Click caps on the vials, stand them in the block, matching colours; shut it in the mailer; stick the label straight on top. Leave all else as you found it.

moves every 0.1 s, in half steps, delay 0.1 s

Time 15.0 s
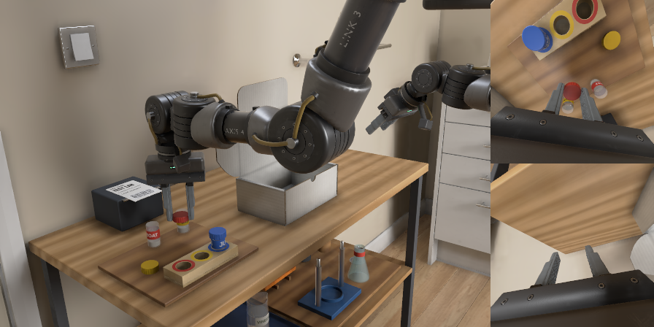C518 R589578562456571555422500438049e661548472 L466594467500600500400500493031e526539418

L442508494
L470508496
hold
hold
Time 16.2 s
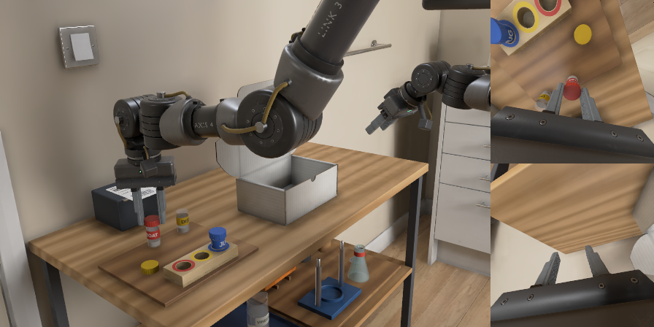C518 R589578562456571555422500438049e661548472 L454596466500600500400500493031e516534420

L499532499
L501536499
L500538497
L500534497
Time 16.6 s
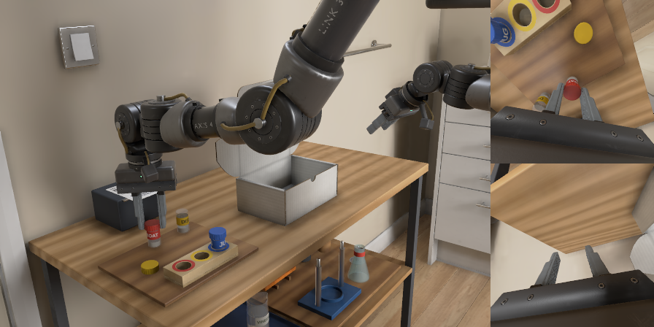C518 R589578562456571555422500438049e661548472 L454598466500600501400500493031e515533420

L500514497
L500492497
L503472494
L507454490
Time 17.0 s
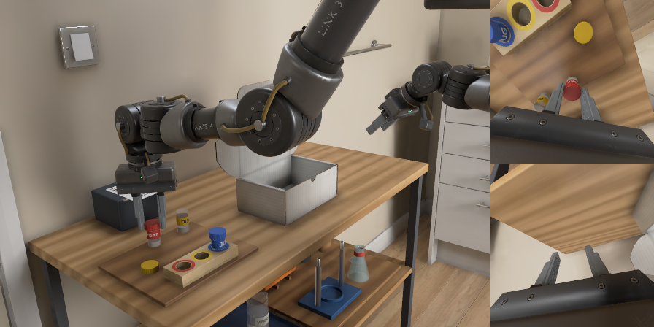C518 R589579562456571555422500438049e662548472 L454599466500600501400500493031e516534420

L525444466
L543450438
L556468410
L562488398
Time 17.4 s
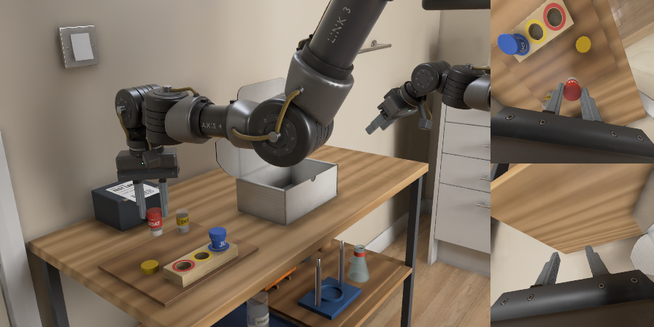C518 R588578562456571555422500438049e661548472 L456591462500600500400500493031e522538417

L563500394
L561504403e580528446
L547512426e559518457
L530520454
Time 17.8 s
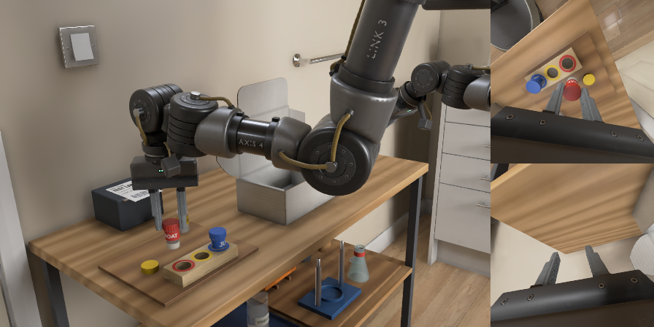C518 R588578562456571555422500438049e661548472 L468588443500600501400500493031e538545408

L512518479
hold
hold
hold
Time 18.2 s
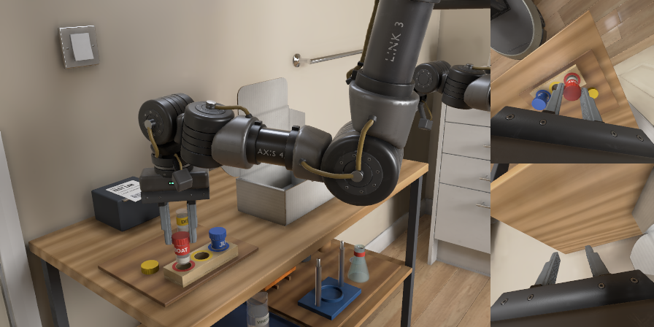C518 R588578562456571555422500438049e661548472 L473591435500600500400500493031e543546404

hold
hold
hold
hold
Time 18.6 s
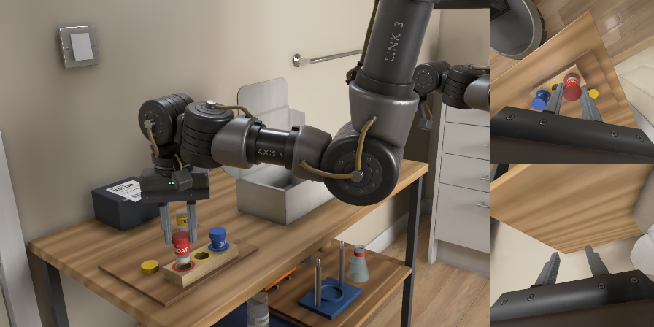C518 R589578562456571555422500438049e661548472 L473591435500600500400500493031e543546404

L500504500
L501510501499500501500
L501518501
L500526500
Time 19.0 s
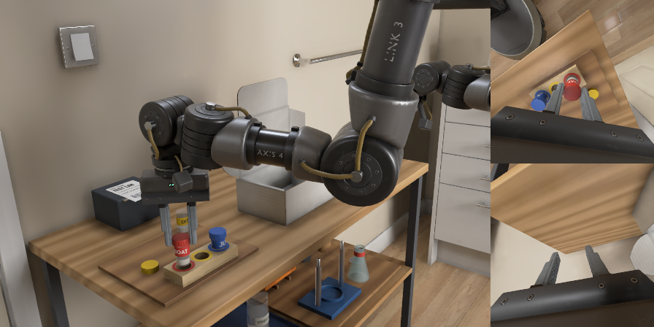C518 R588578562456571555422500438049e662548472 L473592435500600500400500493031e543546404

L499528499
L499524499500500500515
L500516500
hold
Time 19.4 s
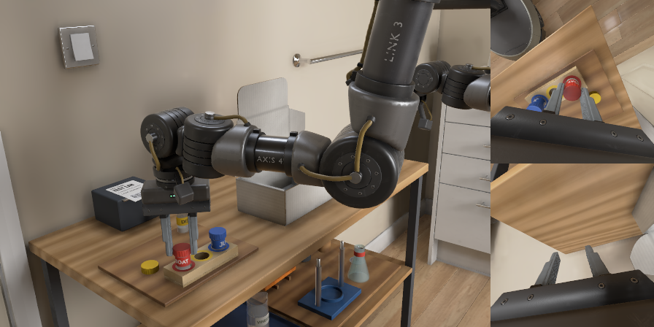C518 R588578562456571555422500438049e662548472 L473597435500600499400500493031e543546402

hold
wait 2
L500496500
L500482500
L499462501
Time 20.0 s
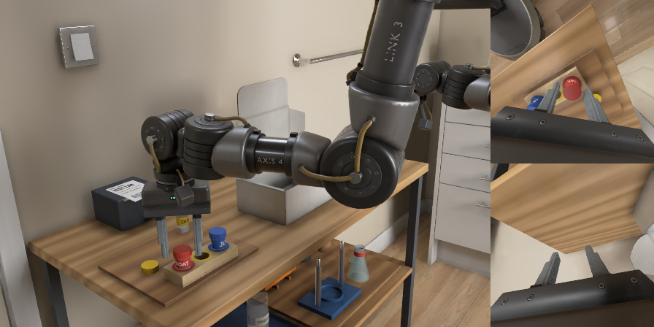C518 R588578562456571555422500438049e661548472 L473597435500600499400500493046e543546402

L485440507
L466430515500502500500
L433452527
L413488535500502500500
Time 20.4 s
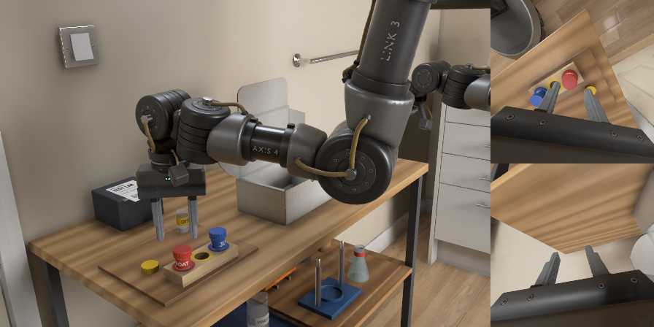C518 R589578562456571555422500438049e661548472 L470588436499600500400499493046e540546405

L423540531
L455572518
L485578505
L499560501
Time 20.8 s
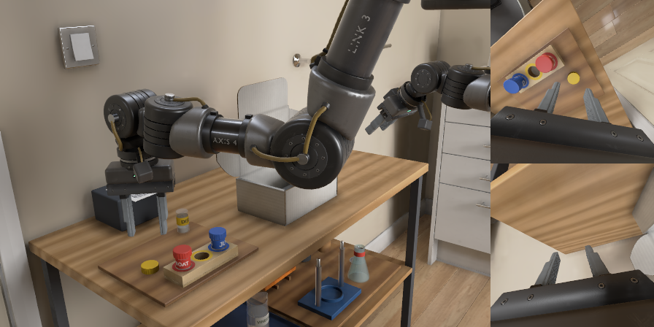C518 R588579562456571555422500438049e662548472 L457590442500600499400500494046e527542409

L503534500
hold
hold
hold
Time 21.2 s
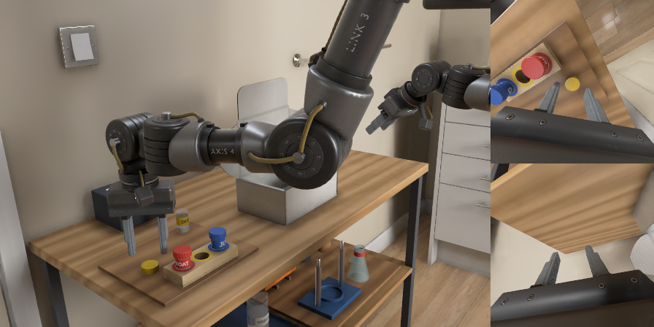C518 R589578562456571555422500438049e662548472 L456600442500600500400500494046e526541407

hold
L501514499
L501530499501500499500
L500542497
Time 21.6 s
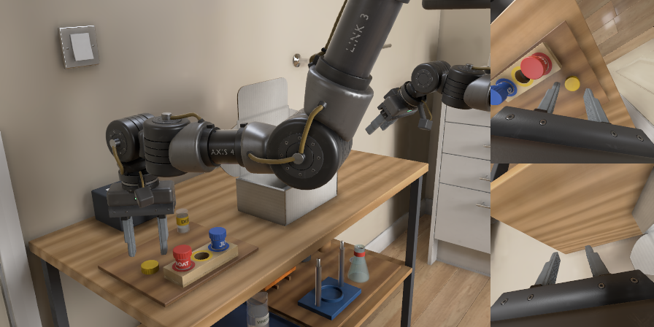C518 R588578562456571555422500438049e661548472 L456600442499600500400499494046e526541407

L499540499
L499526499
L500510500
hold
